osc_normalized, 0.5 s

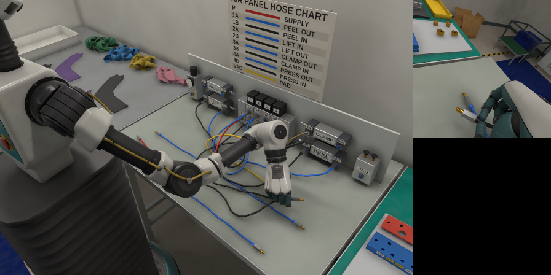R 365 -604 49, 9 -18 -98, -89 -46 0, 0, tips 18 36 106, 20 52 108, 7 45 63, -10 43 56, -22 42 51. Base. Camera -274 -843 854, 59 50 -63, 60 -80 -7

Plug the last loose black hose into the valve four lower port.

[0.448, 0.435, 0.067, -0.006, -0.012, 0.519, 0.99, 0.000, 0.000, 0.000, 0.000, 0.000, 0.000, 0.000, 0.000, 0.000, 0.000, 0.000, 0.000, 0.000, 0.000, 0.000, 0.000, 0.000, 0.000]
